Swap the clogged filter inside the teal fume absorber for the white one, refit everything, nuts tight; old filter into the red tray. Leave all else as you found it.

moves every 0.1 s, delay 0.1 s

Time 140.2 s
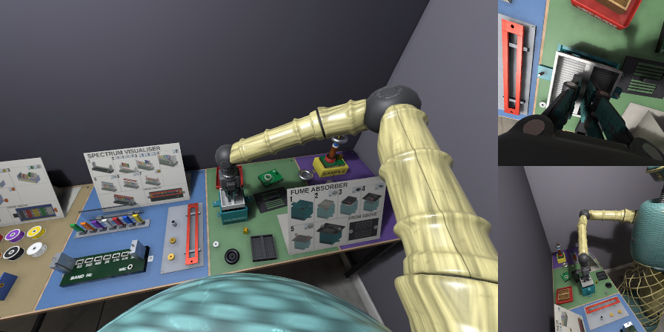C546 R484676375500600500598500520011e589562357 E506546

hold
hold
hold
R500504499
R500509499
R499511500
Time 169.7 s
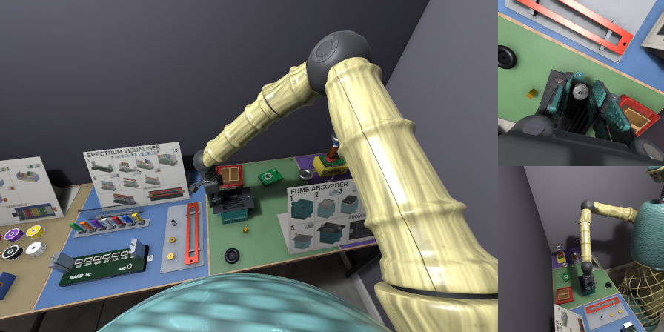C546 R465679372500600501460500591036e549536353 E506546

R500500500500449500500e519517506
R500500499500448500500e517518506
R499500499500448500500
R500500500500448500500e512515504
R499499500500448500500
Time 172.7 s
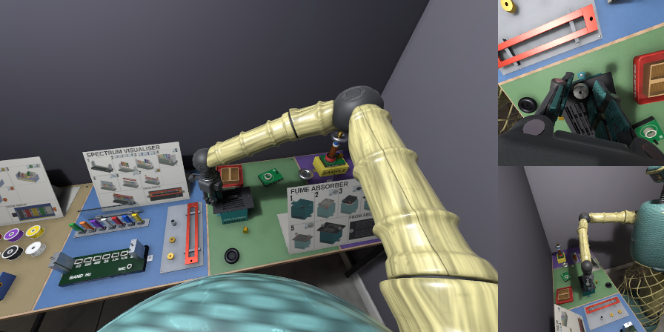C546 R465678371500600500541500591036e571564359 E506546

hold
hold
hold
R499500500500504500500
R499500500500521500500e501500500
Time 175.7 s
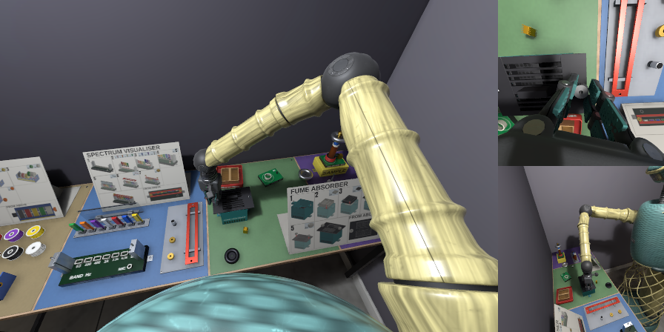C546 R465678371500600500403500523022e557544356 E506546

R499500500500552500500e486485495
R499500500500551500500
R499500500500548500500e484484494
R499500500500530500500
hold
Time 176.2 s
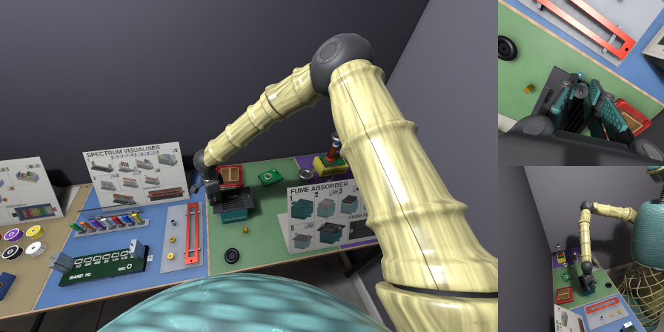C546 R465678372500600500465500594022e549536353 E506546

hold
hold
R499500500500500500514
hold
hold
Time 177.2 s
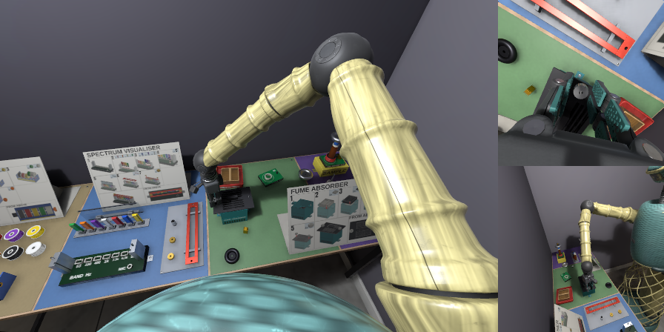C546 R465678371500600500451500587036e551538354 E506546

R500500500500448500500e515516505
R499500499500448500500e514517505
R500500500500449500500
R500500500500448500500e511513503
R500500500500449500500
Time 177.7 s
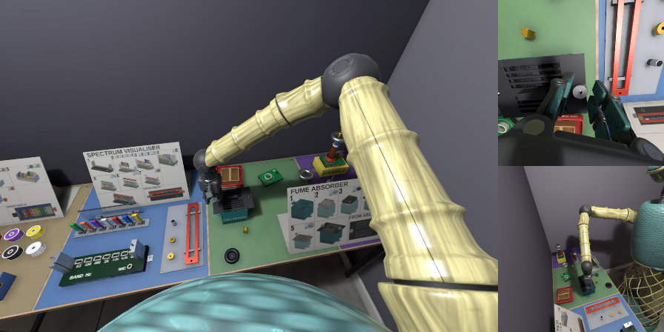C546 R465678371500600500400500507036e559546357 E506546

R500500500500450500500e510513503
R500500500500451500500
R500501500500450501500e508511502
R499500500500450501500e508509501
R500500499501451500500e506509501
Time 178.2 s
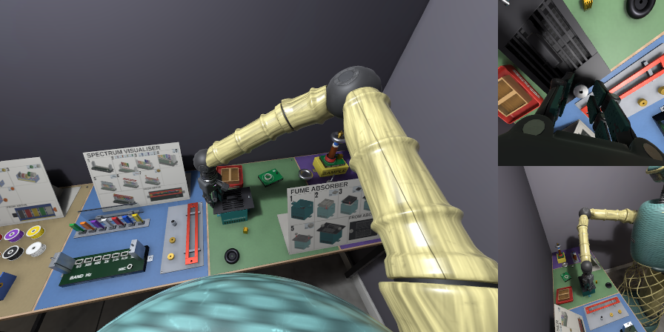C546 R465679372500600499438499421036e564553358 E506546

R500499500501451500500e507508501
R500500500500451500500e507508501
R500500500500451500500e505507501
R500500500500451500500e504508501
R499500500500451500500e504507501
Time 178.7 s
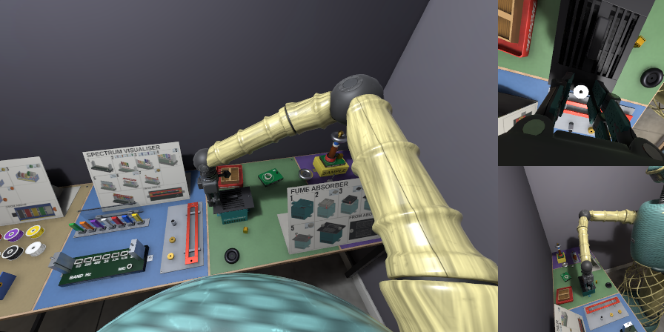C546 R465678371500600500528500404036e567558359 E506546

R500500499500450500500e502508501
R500500500500450500500
R500500500500451501500e504505500
R499500500501451501500e503508501
R500500500501451500500e502507501
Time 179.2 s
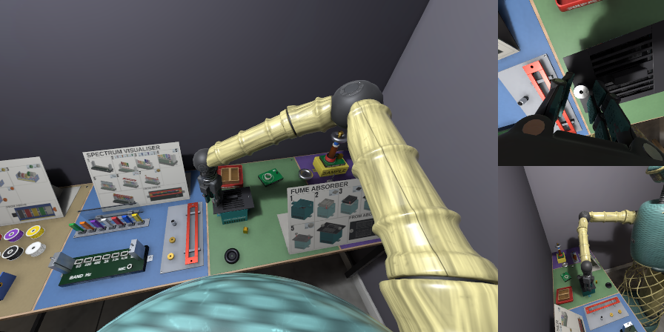C546 R465678372500600499594500467036e569561359 E506546

R500500500500451500500
R500500500500451500500e503505500
R500499500500451500500
R500500500500451500500e504504500
R500500500500451500500e504504500
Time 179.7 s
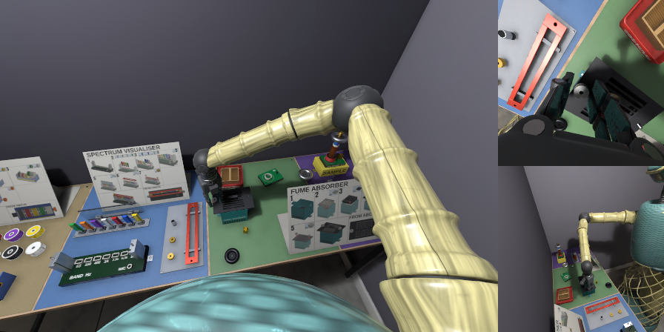C546 R465678371500600500582500557036e570563359 E506546

R500500499500463500500
R499500499500482500500
hold
R500500500
R500499500500501500464
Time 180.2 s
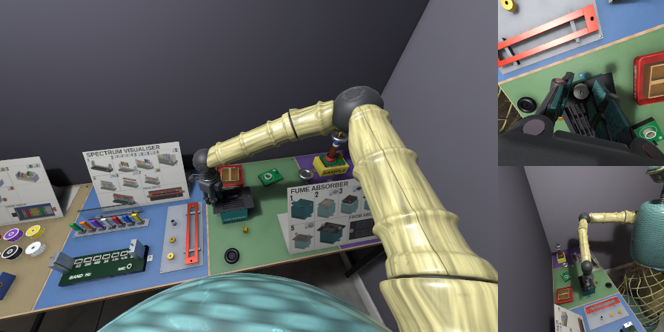C546 R465678371500600500540500591036e571564359 E506546

R500500500
R500500500
hold
R500500500500511500500e503502500
R500500500500531500500e502500500
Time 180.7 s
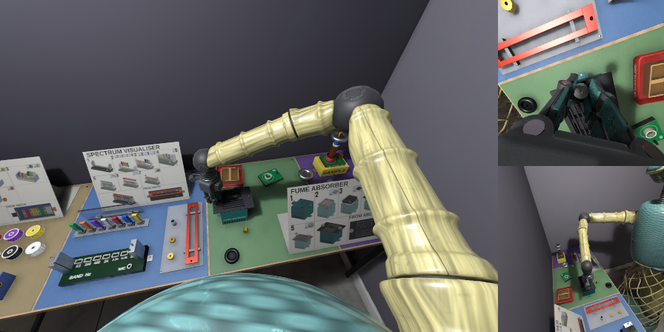C546 R465678371500600500541500591022e571564359 E506546

R500500500500545500500e499498500
R500500500500549500500e498497500
R500500500500549500500e497497500
R500500500500549500500
R500500500500549500500e496497500
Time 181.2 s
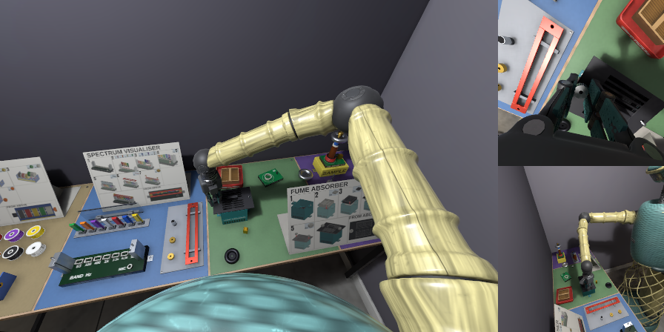C546 R465678372500600500594500535022e570564359 E506546

R500500499500549500500
R500500499500549500500e496497500
R499500499500549500500
R499500499500549500500e497494499
R499500499499549500500
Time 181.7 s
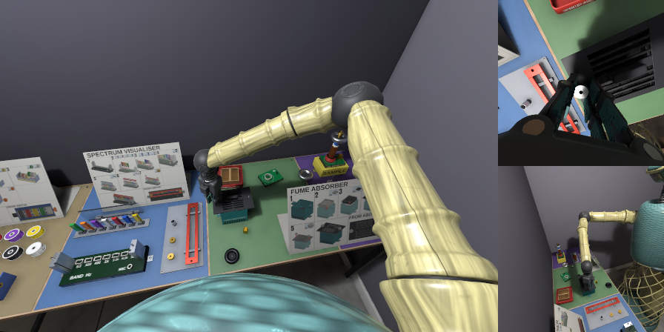C546 R465679372500600500583500444022e568561359 E506546

R499500500499549500500e496496500
R499500500500550500500e497496500
R499500500500550500500
R499500500499549500500e494493499
R499500500499549500500e495493499
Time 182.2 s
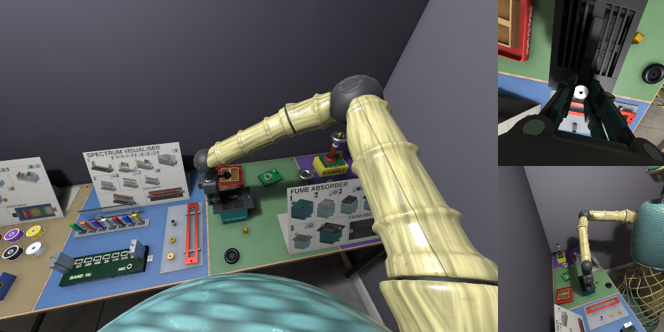C546 R465678372500600500503500400022e566557359 E506546

R499500500499549500500e495493499
R499500500500549500500e494493499
R499500500500549500500
R499500500499549500500e492490498
R499500500499550500500e493491498
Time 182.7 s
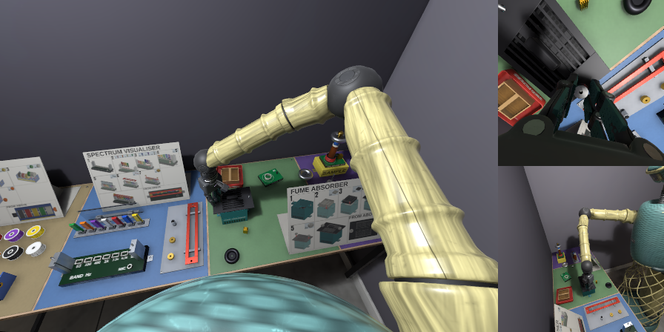C546 R465678371500600500421500439022e563551358 E506546

R499500500500551500500e492491498
R499500500500551500500
R499500500500552500500e489487497
R499500500500552500500
R500500500500552500500e487487496
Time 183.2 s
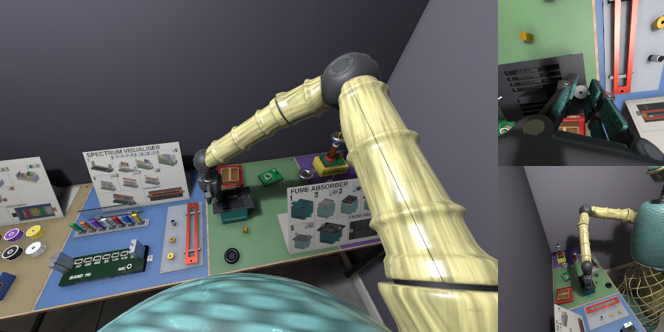C546 R465678371500600500405500532022e558545356 E506546

R500500500500551500500
R500500500500551500500e485485495
R500500500500540500500
R500500500500519500500
hold
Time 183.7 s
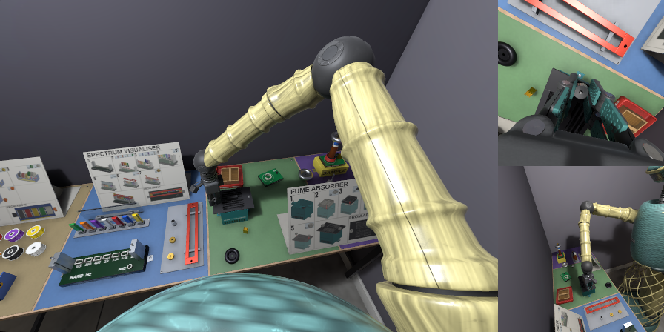C546 R465679371500600501468499595022e550538354 E506546

hold
R500500500500500500514
hold
hold
hold
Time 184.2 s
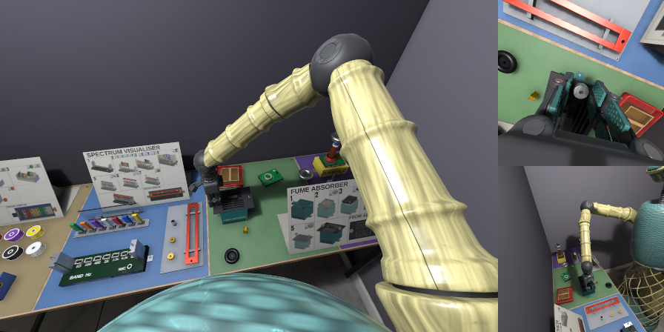C546 R465679371500600501472499596036e550537353 E506546

R500500500500496500500
R500500500500478500500e509508503
R500500500500458500500e515516506
R500500500500450500500e517517506
R500500500500448500500e515516505
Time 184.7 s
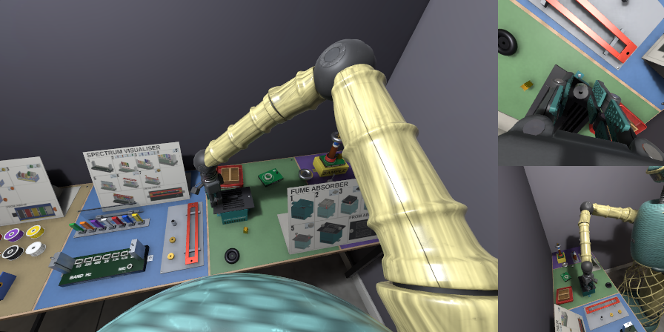C546 R465678372500600500442499581036e553540355 E506546

R499500500500448500500e513515504
R500500499500449500500e512515504
R500500499500449500500e511513503
R500500500500448500500e510514503
R500500500500449500500
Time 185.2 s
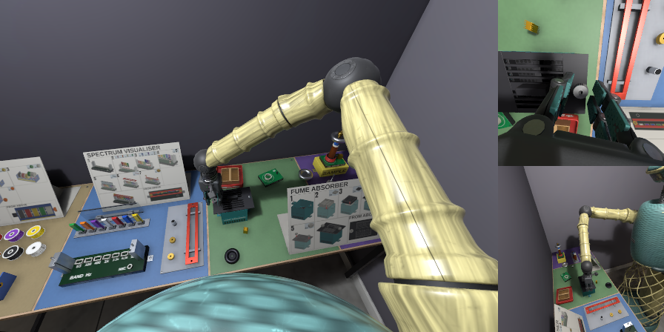C546 R465679371500600500400500496036e561549357 E506546

R500500500501450500500e508510502
R499500500501451500500
R500500500500451500500e507509501
R500500500500451500500
R500500500500451500500e506511502
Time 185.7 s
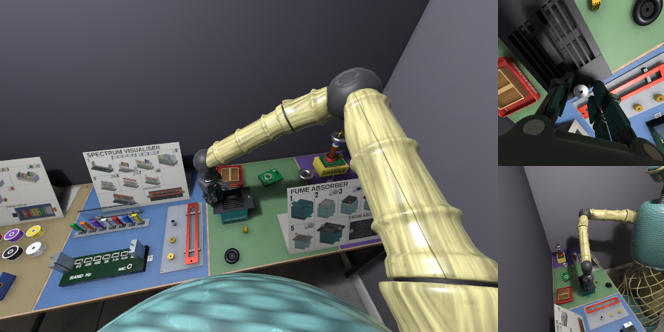C546 R465678372500600500446500416036e565554358 E506546

R499500500500451500500
R500501500500451500500e505508501
R500500499500451500500
R500499500500451500500e504508501
R500499500500451501500
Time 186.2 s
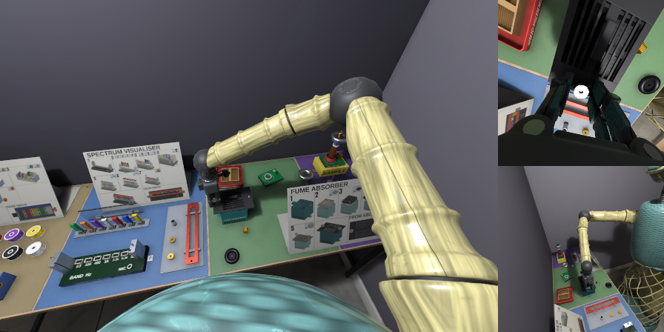C546 R465679371500600500537500407036e567559359 E506546

R500501500500451501500e506506500
R500501500500451500500e504506500
R500500499500451500500e503505500
R499499500501451500500e502506501
R499500500501451500500
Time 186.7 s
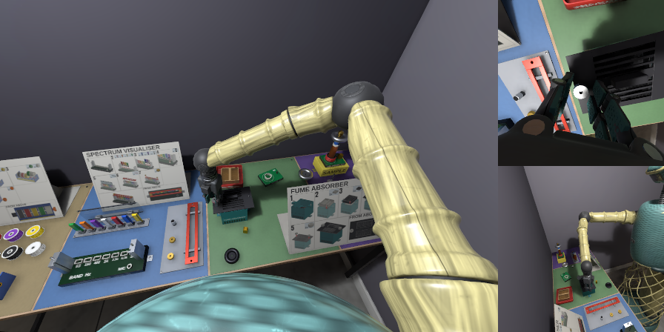C546 R465678371500600500597500476036e569561359 E506546

R500500500500451500500e503503500
R500500500500451500500e504506500
R500500500500451500500e504504500
R500499500500451500500e503503500
R500500499500454500500
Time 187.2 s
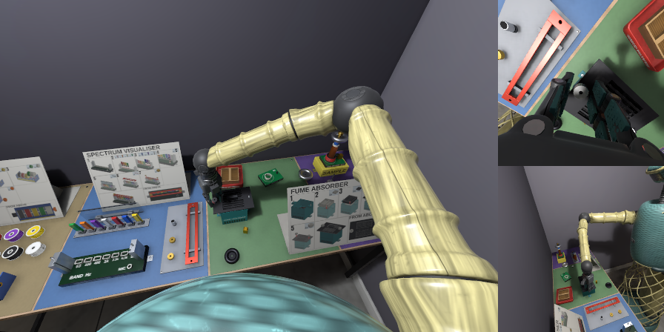C546 R465678372500600500576500565036e571564359 E506546

R500500499500472500500e502501500
hold
R500500500500499500500
R500500500500500500464
hold
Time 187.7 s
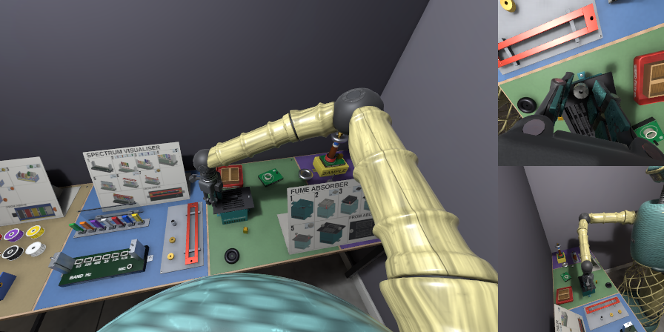C546 R465678371500600500541500591036e571565359 E506546

hold
hold
R500500500500504500500
R500500500500521500500e499499500
R500500500500540500500e499499500
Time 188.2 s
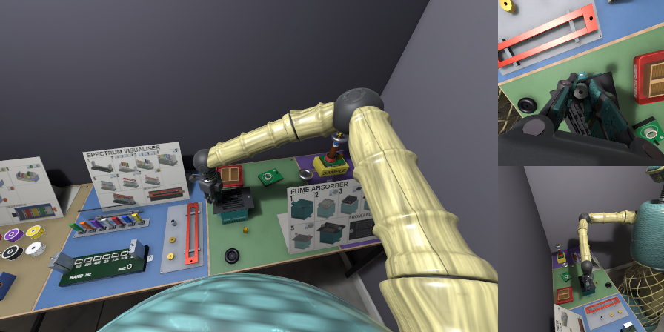C546 R465678371500600500543500590022e571565359 E506546

R500500500500548500500
R499500500500549500500e497497500
R499500500500549500500
R499500500500549500500e497498500
R499500500500549500500
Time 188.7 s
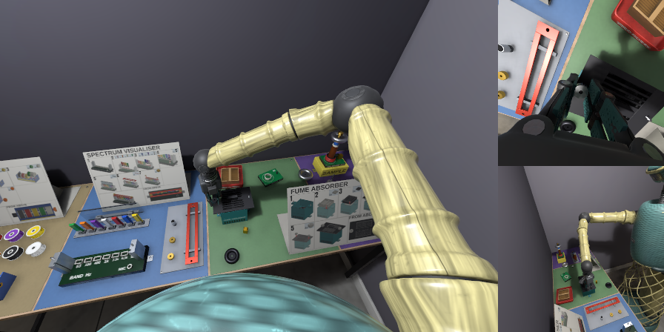C546 R465679372500600500597500526022e570563359 E506546

R499500500500549500500e497497500
R499500500499548500500
R499500500499549500500e496497500
R499500500500550500500
R499500500500549500500e497494499
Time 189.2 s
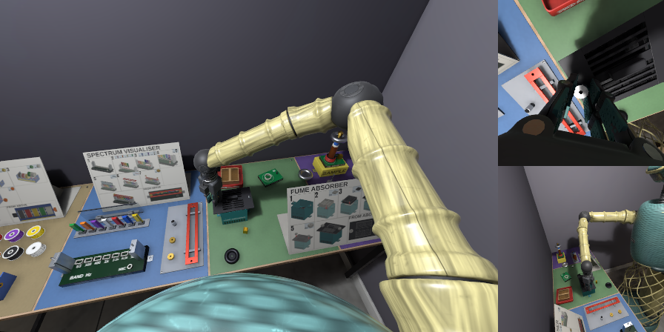C546 R465679372500600500578500437022e569561359 E506546

R499500500500549500500e496498500
R499500500500549500500
R499500500499549500500e495492499
R499500500499549500500e496495499
R499500500499549500500e495493499
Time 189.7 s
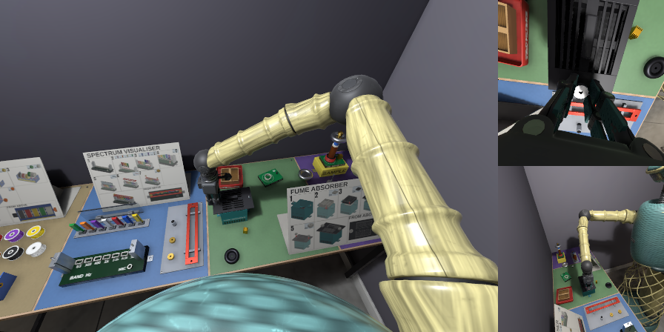C546 R465679372500600500494500400022e566557359 E506546

R499500500500549500500e495492499
R499500500500549500500
R499500500499550500500e494493499
R499500500499551500500e494493499
R499500500500552500500e492490498
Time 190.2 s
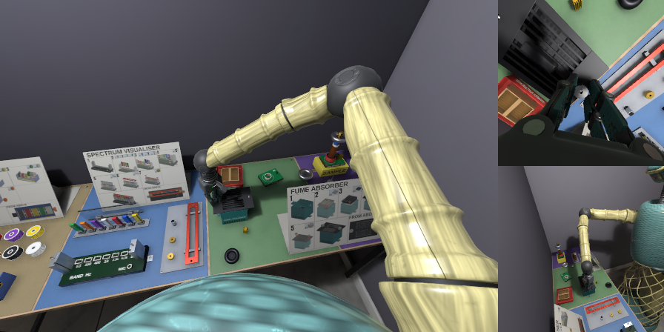C546 R465679371500600500415500447022e563552358 E506546

R499500500500552500500
R499500500500552500500e490487497
R500500500500551500500e490488497
R500500500500551500500e489488497
R500500500500552500500
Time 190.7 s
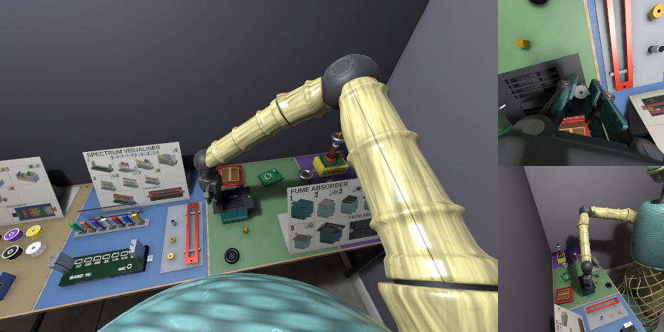C546 R465678371500600500409499542022e558545356 E506546

R500500500500552500500e485484495
R500500500499547500500
R500500500499527500500e492492497
R500500500500508499500
hold
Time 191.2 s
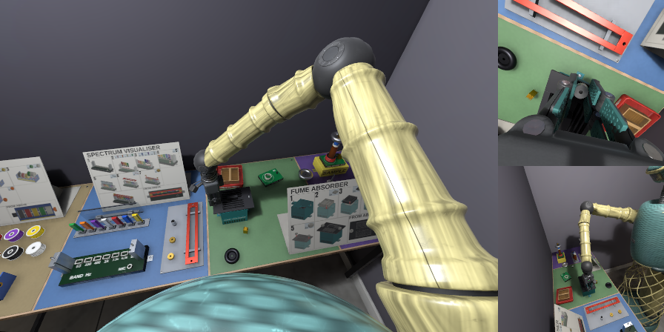C546 R465679372499600500470499595022e551538354 E506546

hold
R500500500500500500514
hold
hold
hold
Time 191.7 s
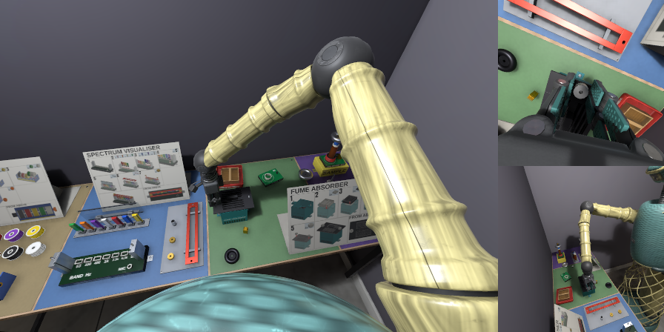C546 R465679371500600501471499596037e551538354 E506546

R500500499500495500500e505505502
R500500499500475500500e511511504
R500500500500456500500
R500500500500450500500e514516505
R499500500500450500500
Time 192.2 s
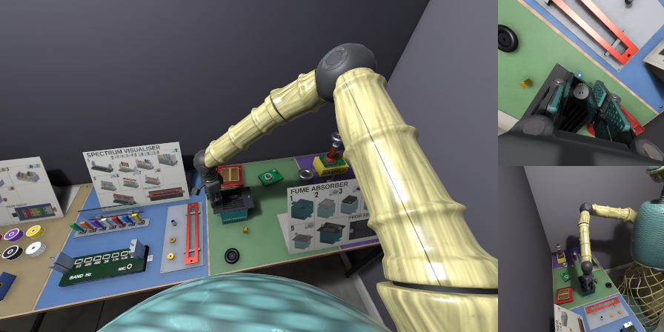C546 R465679371500600500439500579036e554542355 E506546

R500501500500450500500e512515504
R499500500500450500500e512513503
R500500500500450500500e511513503
R500499500500449500500
R500500500500449500500e509511502
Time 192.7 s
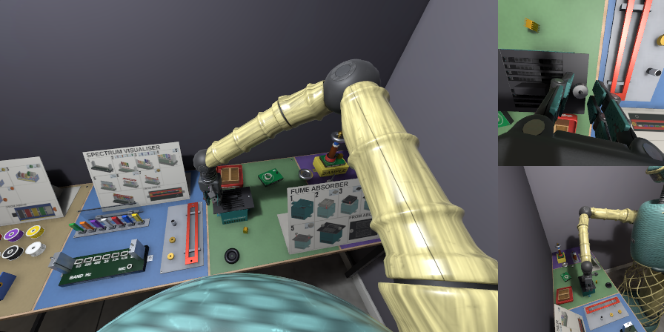C546 R465679371500600500400500494036e561550357 E506546

R500500500500450500500
R500500500500450500500e507511502
R500500500500450501500
R500501499500450501500e508509501
R499500500501450500500e506509501
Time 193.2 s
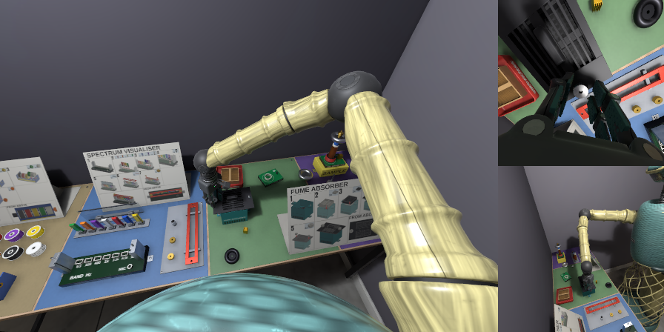C546 R465679371500600499449499414036e565556359 E506546

R500500500501450500500
R500500500500449500500e503508501
R500500499500450500500e505509501
R500500500500450500500e503508501
R500500500500450500500e502507501
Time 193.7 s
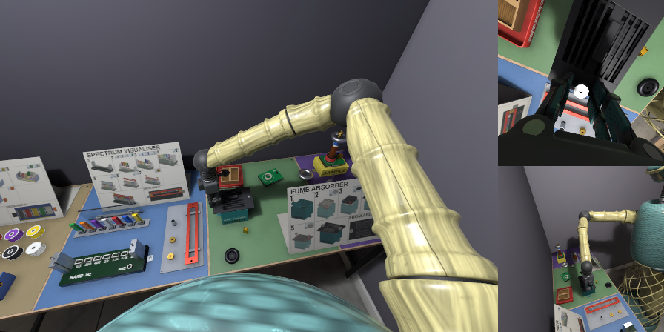C546 R465679371500600500542500409036e568560359 E506546

R500500500500450500500e504505500
R499500500500450501500e503504500
R499499500500450500500e504504500
R500499500501449500500e504504500
R500501500500450500500
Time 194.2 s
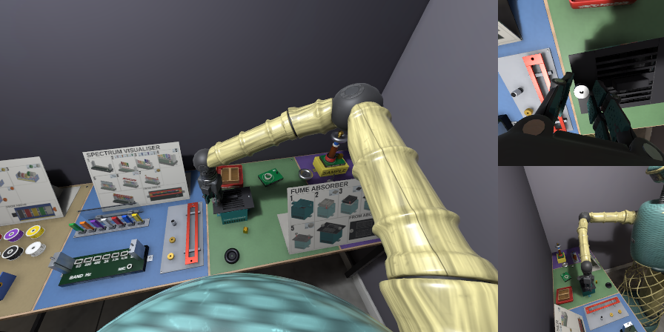C546 R465678371500600500599500483036e569563359 E506546

R500500500500454500500e503503500
R500499500500471500500
hold
R500500500
R500500500500500500464
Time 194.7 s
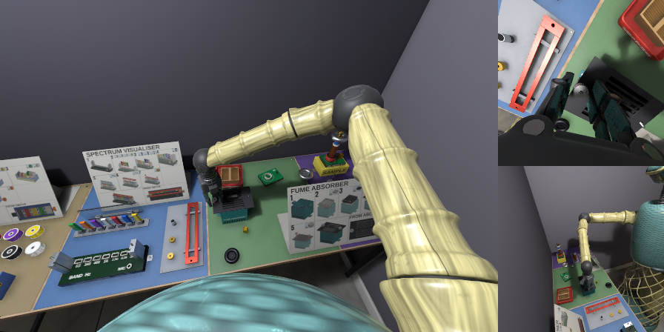C546 R465678371501600500589500546036e570563359 E506546

hold
hold
hold
R500500500500504500500
R500500499500521500500e501499500
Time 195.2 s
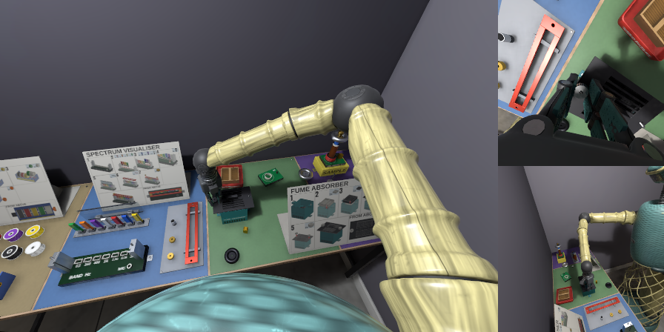C546 R465678372501600500589500546022e570563359 E506546

R500500499500540500500e501498500
R500500499500549500500e498497500
R500500499500550500500e497497500
R499500499500549500500
R499500499500549500500e495496500
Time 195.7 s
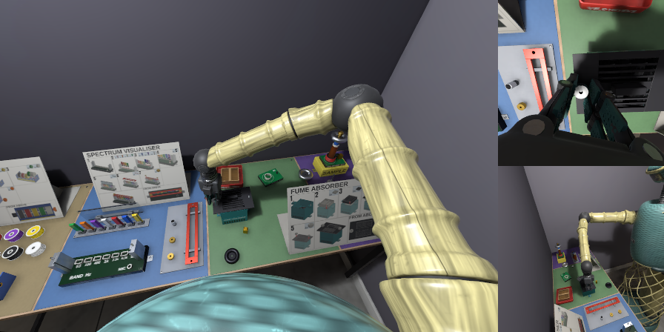C546 R465679372500600500597500477022e570563359 E506546

R499500499500550500500
R499500499500550500500e495496500
R499500499500550500500
R499500499500550500500e497494499
R499500500499550500500
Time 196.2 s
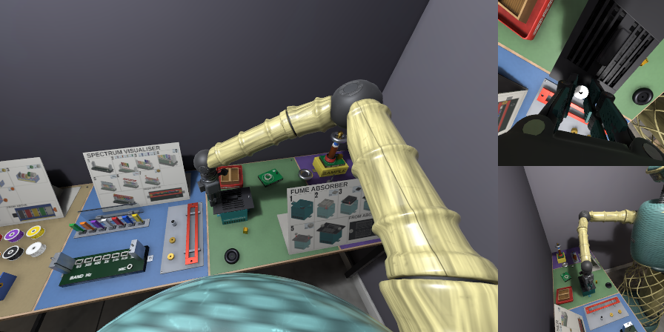C546 R465679371500600500537500407022e567560359 E506546

R499500500499550500500e497494499
R499500500500549500500e495496500
R499500500500549500500
R499500500499550500500e494492499
R499500500499550500500e495494499
